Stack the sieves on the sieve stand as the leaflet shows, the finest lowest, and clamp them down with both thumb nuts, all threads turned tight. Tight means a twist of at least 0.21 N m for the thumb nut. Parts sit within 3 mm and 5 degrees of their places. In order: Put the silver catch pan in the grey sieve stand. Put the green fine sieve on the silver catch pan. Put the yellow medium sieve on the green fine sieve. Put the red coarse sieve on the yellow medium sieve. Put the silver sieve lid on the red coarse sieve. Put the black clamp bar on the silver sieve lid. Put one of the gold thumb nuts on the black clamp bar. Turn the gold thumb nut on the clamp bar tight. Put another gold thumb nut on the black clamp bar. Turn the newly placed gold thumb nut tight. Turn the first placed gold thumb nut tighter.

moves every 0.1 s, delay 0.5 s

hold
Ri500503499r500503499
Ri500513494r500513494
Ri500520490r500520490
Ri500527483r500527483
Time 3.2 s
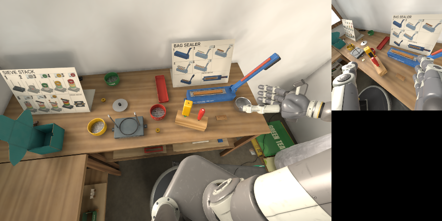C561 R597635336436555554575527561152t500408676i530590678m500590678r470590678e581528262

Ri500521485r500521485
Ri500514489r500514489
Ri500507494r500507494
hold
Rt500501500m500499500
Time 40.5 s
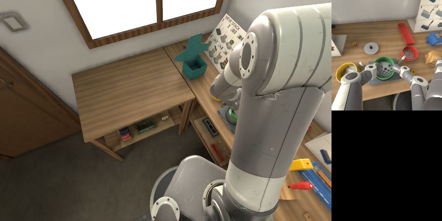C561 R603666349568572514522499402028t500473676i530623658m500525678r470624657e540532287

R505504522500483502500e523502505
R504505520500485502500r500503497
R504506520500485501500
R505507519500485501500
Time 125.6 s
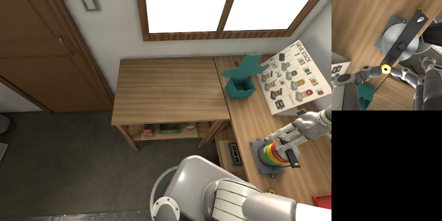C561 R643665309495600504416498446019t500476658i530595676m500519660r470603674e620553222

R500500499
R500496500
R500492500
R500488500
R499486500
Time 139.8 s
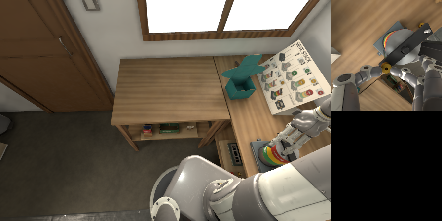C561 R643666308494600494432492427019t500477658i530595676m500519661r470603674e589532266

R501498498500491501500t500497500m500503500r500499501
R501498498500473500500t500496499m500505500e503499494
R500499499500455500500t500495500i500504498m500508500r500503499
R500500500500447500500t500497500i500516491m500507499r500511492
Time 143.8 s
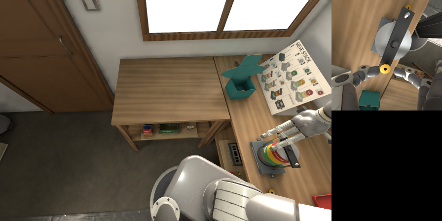C561 R643666308492600496407491463032t500471658i530624657m500527660r470625657e627561221

Rt500498500m500495500
R499501500m500495500
R499501500500501500500t500498500m500495500
R500500500500507500500m500495500
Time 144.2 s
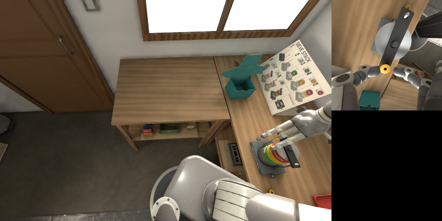C561 R643666308492600496407491463028t500473658i530624657m500524660r470625657e626561221

R500500500500517500500m500495500
R500500500500533500500t500504499i500499501m500496498r500499501e486480506
R500501501500546500500i500496504m500496497r500497503e472460519
R501501501500550499500i500494505r500496504e464455528
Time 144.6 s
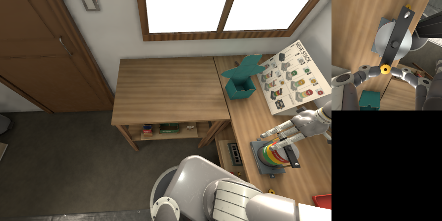C561 R643666308492600497407491464022t500473658i530624657m500518660r470625657e627561221

R501500501500550499500i500494505m500495497e468464524
R501499500500550500500r500497502
R502500500500550500500t500503499i500496503r500498502
R501500499500550500500t500503499i500495503m500493497r500497503
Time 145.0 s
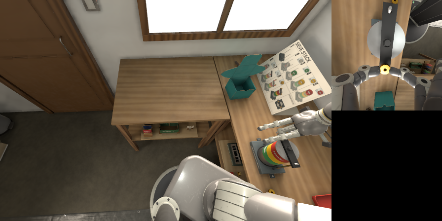C561 R642666308491600500400491501020t500473658i530624657m500517661r470624657e624558223

R501500499500550500500t500503498i500495504m500492496r500495504e476482519
R501500499500549500500t500504499i500495503m500491496r500497502
R501500499500548500500t500504498i500495503m500490495
R501500498500547500500i500495503m500489495r500502498
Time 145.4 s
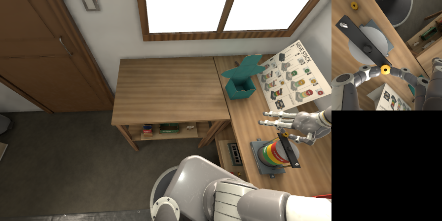C561 R643667309494600506430491571020t500474658i530618663m500518660r470619662e611542232

R501500498500547500500t500505498i500496502m500488494r500502498
R501500498499547500500i500496503
R500500498499547500500t500505498i500496503m500487493r500503498
R500500498500548499500t500506497i500496503m500486492
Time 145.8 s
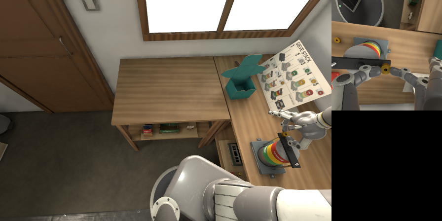C561 R643666309500600509499491600020t500475658i530611667m500518661r470612667e602535239

R500500498500547499500i500496502m500485492r500503498e491497514
R500500498499547500500t500507497i500497502m500484491r500500499
R499501498499548500500i500496502r500498501
R499501497500548500500
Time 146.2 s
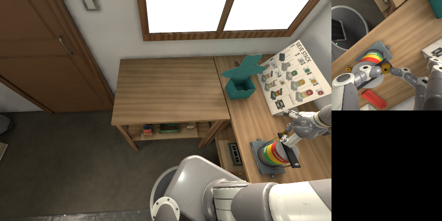C561 R644666309505600507566491574019t500475658i530606670m500518661r470609670e594531247

R499500498500548500500t500508496i500497501m500483490r500493504
R499500498499550500500i500496502
R498501498499552500500i500496502r500493504e499503511
R498500498499552500500r500494503
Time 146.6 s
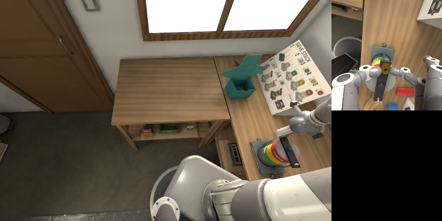C561 R644667309509600501599491510019t500475658i530602673m500518661r470610669e590530254

R498500499499552500500i500498501r500494503
R498501499499552500500
R498500499500552500500r500496502
R498500500500552500500
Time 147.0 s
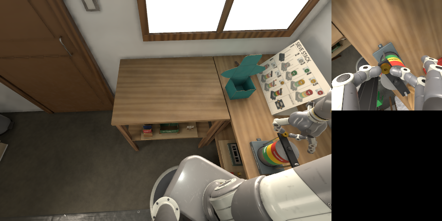C561 R644667308507600495578491438019t500475658i530598675m500518661r470604672e587530261

R498500500499552500500e501502507
R498500501499552500500i500499500r500498501
R499500501499536500500
R499500500500514500500
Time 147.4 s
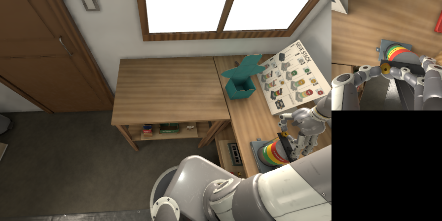C561 R644666308502600492519491402019t500475658i530595676m500517661r470598675e587531265

R499500500500502500500
hold
Rt500508497m500485491
Rt500503498m500493496
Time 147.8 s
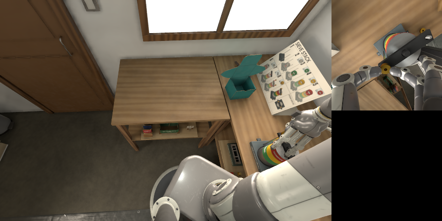C561 R643667308494600493436491423019t500475658i530594676m500517661r470596676e587532269

Rt500499500m500501500
R499499501500497500500t500498500m500502500
R500498501500494500500t500497500m500504500
R501498499500479500500t500494500i500507497m500509500r500507496
R501499499500460500500t500497500i500518490r500517491
R500500500500449500500t500499500i500520489m500505499r500520488
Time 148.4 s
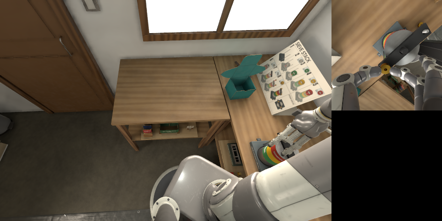C561 R643667308494600494432492427019t500475658i530594676m500517661r470595676e587532269

R500500500500447500500i500518488r500519487e502498490
R500500500500447500500i500513490r500513490
R501499499500447500500i500505495r500508493
R501499500500447500500i500503497r500504496
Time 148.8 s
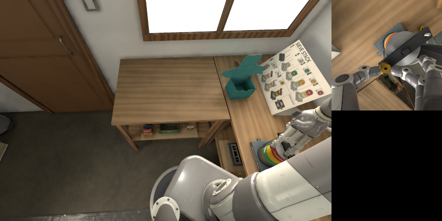C561 R643666308495600493438492422024t500473657i530594676m500520661r470595676e587532269

R500500500500447500500i500503497r500503497
R500500500500448500500r500503497e503498486
R500500500500450500500i500506495
R501500500500451501500
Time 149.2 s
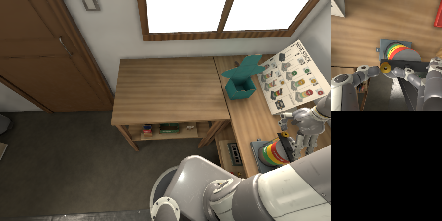C561 R643666308502600492521491403032t500471657i530617664m500526660r470620661e587531265

R500500500500451501500r500503497
R500500501501452500500i500505496
R500500500501454500500i500505496r500503497
R500500500500454500500i500505496r500506494e510503484
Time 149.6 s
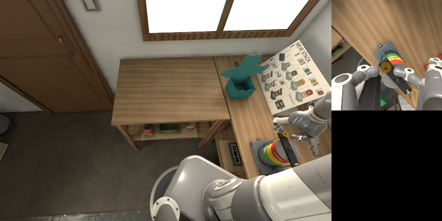C561 R643666308508600495586491449032t500471657i530615665m500526660r470620661e587530260

R500500500500454501500i500505496
R500500500500454501500
R499500500500454500500
R499500500500453500500
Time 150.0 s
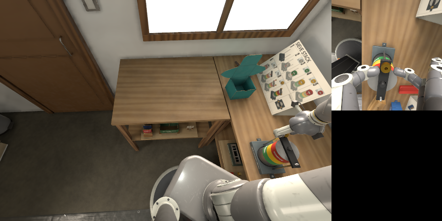C561 R644666308509600502597491523032t500471657i530618663m500526660r470618662e589529254

R500500500500452501500e518509482
R500501500500452501500
R500501500500451500500e522514480
R499500500500451500500
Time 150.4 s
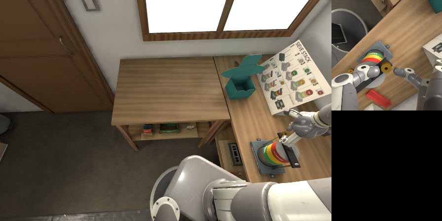C561 R643666309505600507558491581032t500471657i530624658m500526660r470619662e593531247

R500500499500450501500
R500500500500450501500r500503497
R500500500500450500500
R499500500500450500500r500503497e516514493
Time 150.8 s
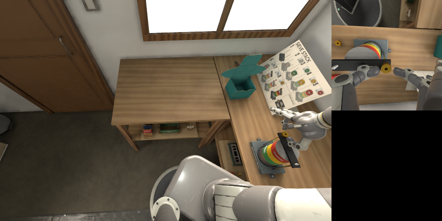C561 R643666309499600508487492599032t500471657i530625657m500526660r470619662e600534240

R500500500500450500500r500503497
R501501500500450500500
R499501500500453501500r500505496e513514495
R499500500500471500500
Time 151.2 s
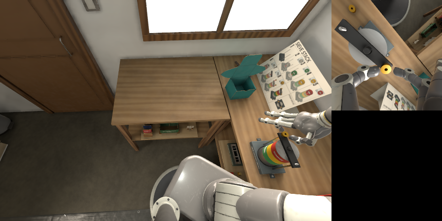C561 R643666308493600505422491562032t500471657i530625657m500526660r470619662e609541233

R501500500500491500500
Rr500505496
Rr500504496
Rt500504500m500496500
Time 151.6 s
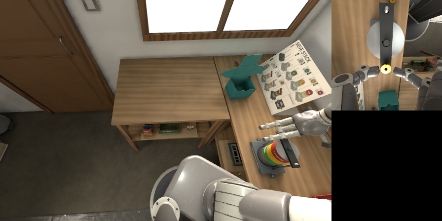C561 R643666308492600499401492488032t500471657i530625657m500526660r470616665e615546231

Rt500505500m500495500
R500501500m500495500
R500502500t500503500m500495500r500501499
Rt500498500m500495500
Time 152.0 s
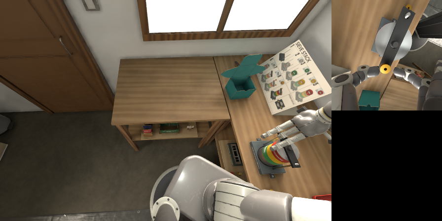C561 R643666308491600497408491463032t500471657i530625657m500526660r470621660e618549230

Rm500495500
R499501500500501500500m500495500
R500500500500508500500t500499500m500495500
R500500500500517500500t500503499i500499501m500497498r500499501
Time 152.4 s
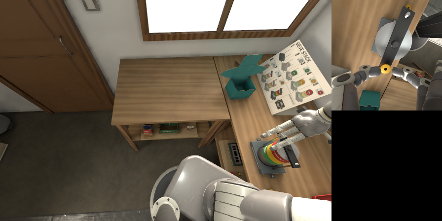C561 R643666308492600497407491463025t500474657i530625657m500523660r470624657e618549230

R500500500500531500500t500505499i500496504m500496497r500495504e496495499
R501500501500544500500t500506499i500494505m500494497r500494505
R500500501500549500500m500492496r500493505
R500500501500550500500t500505498i500496503m500490495r500494505e488489503
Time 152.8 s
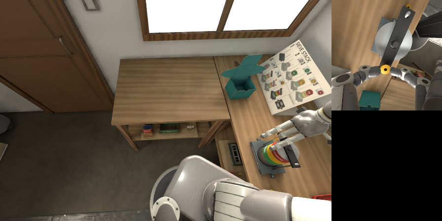C561 R643666308492600497407491464020t500473658i530625657m500517660r470625657e618549230

R500500501499550500500t500506498i500499501m500489495r500494504
R501501500499549500500m500489494r500495504
R501501500500549500500t500507497i500501499m500488494r500494504
R501501500500550500500i500499500m500487493r500494504e477482518
